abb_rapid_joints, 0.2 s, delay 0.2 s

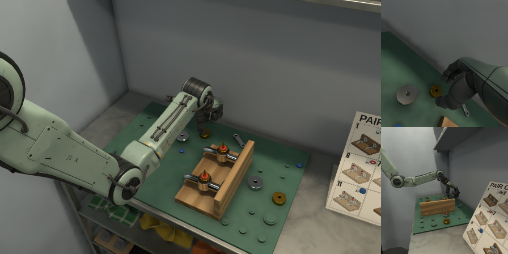R joints -5 20 83 7 -68 -11, 709 93 67, 0 0 -100, 96 27 0, 49, tips 19 22 149, 31 90 150, 8 91 150, -13 49 80. Torso joints 755. Base. Camera 7 -443 841, 56 49 -66, 64 -77 -3
MoveAbsJ [-4.6,20.4,83.5,7.1,-67.6,-11.4], vmax, fine, tool0;
g_MoveTo 49.1;
Set_thumb [19.2,22.1,148.8];
Set_index [30.9,90.1,149.8];
Set_middle [7.9,90.5,149.6];
Set_ring [-13.4,48.7,79.9];
Set_torso [755.0];
Set_base [0.0,0.0,0.0];

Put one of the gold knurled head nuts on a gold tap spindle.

MoveAbsJ [-5.1,20.0,80.2,7.0,-63.8,-11.3], vmax, fine, tool0;
g_MoveTo 49.0;
Set_thumb [19.4,21.9,148.8];
Set_index [30.8,90.2,149.8];
Set_middle [7.9,90.7,149.5];
Set_ring [-13.3,48.7,80.4];
Set_base [0.2,0.0,0.0];
